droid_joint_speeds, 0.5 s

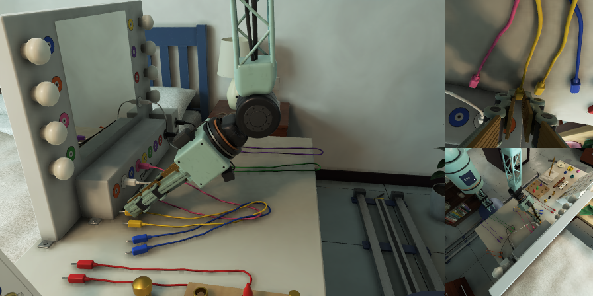R joints -17 71 113 11 -54 1, 899 217 37, 76 8 -64, -10 100 0, 12. Torso joints 327. Camera 585 869 479, 17 -90 -41, -98 -17 -2

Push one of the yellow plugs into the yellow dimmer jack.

[-0.03, -0.25, 0.29, 0.06, -0.04, 0.01, 1.00, 0.000]
